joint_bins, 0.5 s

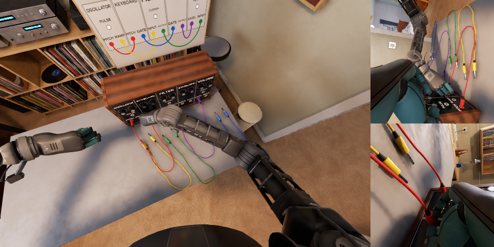R joints 40 9 -61 92 -139 50 122, 515 164 909, 63 18 -76, -28 96 0, 2, tips 18 34 106, 20 58 108, 6 45 63, -10 43 55. L joints 85 112 -89 136 128 -45 -107, 381 329 1078, 65 -10 -75, 14 99 -1, 14, tips 17 -27 107, 17 -67 108, 6 -43 75, -10 -40 66. Torso joints 457. Base. Head -5 68. Camera 216 -5 1516, 37 -3 -93, -8 -100 0

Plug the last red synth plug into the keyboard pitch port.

126 131 129 138 133 142 135 24 128 124 128 127 135 128 128 128 131 128 128 131 128 128 128 128 128 128 128 37 128 128 128 128 128 128 128 128 128 128 128 128 128 128 128 128 128 128
